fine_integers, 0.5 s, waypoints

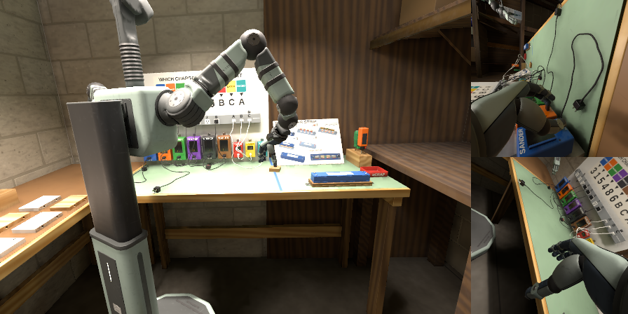R 329 -375 178, 0 0 -100, 43 90 0, 76, tips 13 -5 104, 18 83 105, 3 84 105, -10 84 102. L 347 544 133, 48 10 -87, -22 98 -1, 38, tips 13 -14 104, 20 -65 106, 5 -64 105, -8 -34 55. Base. Camera -517 -756 447, 82 52 -25, 52 -85 -5
32868,-37488,17798,6865,30648,7,7612,1255,-504,10438,1756,8327,10547,331,8407,10520,-1045,8394,10206,34717,54371,13269,-2921,26199,635,3776,1255,-1431,10412,2004,-6490,10561,543,-6443,10509,-795,-3391,5527,0,0,0

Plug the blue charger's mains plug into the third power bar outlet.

33347,-37831,17498,6868,30675,80,7614,1261,-501,10441,1760,8333,10545,334,8389,10521,-1043,8376,10208,35165,54033,13294,-2919,26253,654,3774,1266,-1399,10415,2002,-6501,10560,540,-6425,10504,-793,-3391,5537,-732,635,-169
